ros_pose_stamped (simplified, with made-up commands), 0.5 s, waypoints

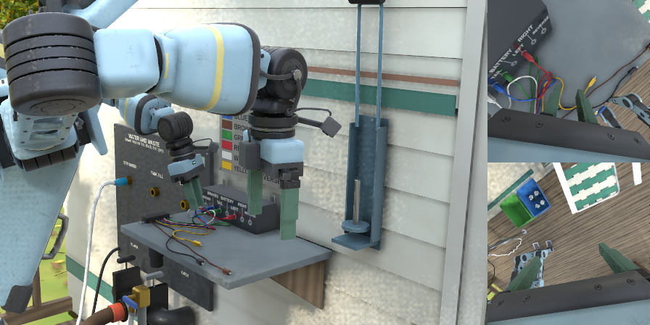R 350 -480 286, 0 0 -100, 0 -100 0, 110. L 459 253 92, 22 -18 -96, -66 -75 -1, 29. Base. Camera -4 -1292 568, 35 91 -22, 93 -36 1
right_pose: {position: {x: 0.3502, y: -0.4802, z: 0.2862}, orientation: {x: 1.000, y: 0.000, z: 0.000, w: 0.000}}
right_gripper: {position: 0.1100}
left_pose: {position: {x: 0.4591, y: 0.2534, z: 0.0918}, orientation: {x: 0.927, y: -0.347, z: 0.137, w: 0.046}}
left_gripper: {position: 0.0287}
base: {forward: 0.0000, left: 0.0000, turn_left: 0.000}

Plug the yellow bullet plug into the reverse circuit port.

right_pose: {position: {x: 0.3501, y: -0.4801, z: 0.2858}, orientation: {x: 1.000, y: 0.000, z: 0.000, w: 0.000}}
left_pose: {position: {x: 0.4333, y: 0.1924, z: 0.0715}, orientation: {x: 0.852, y: -0.502, z: 0.125, w: 0.073}}
base: {forward: -0.0001, left: 0.0000, turn_left: 0.000}
